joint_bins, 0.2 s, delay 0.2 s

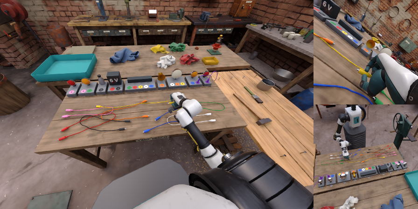R joints -4 26 122 7 -56 25, 479 -330 842, 35 -2 -94, 93 -12 35, 2, tips 20 34 107, 19 57 108, 7 45 63, -10 43 56, -22 42 51. Torso joints 297. Base. Camera 99 -35 1391, 57 -27 -77, -39 -92 3

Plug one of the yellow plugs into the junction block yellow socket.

131 136 124 134 131 122 0 128 128 128 128 128 128 128 128 128 128 128 128 128 128 128 128 128 128 128
